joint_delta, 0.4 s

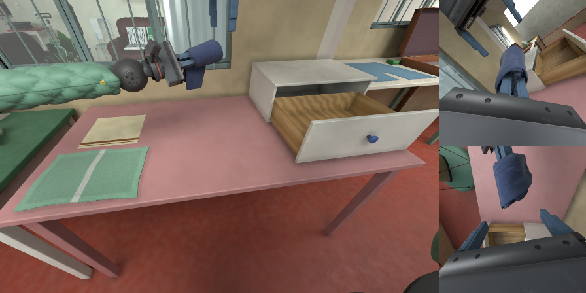R joints 132 32 -108 92 124 -95 129, 746 -108 437, 0 0 -100, 96 29 0, 110. L joints 101 48 -95 119 -78 -8 -59, 735 -33 356, 34 -93 12, -52 -29 -80, 7. Torso joints 506. Base. Camera 146 -12 493, 75 -11 -66, -15 -99 0

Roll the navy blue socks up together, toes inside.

R500500500500500500500501 L500500499500262514197493 B500500500
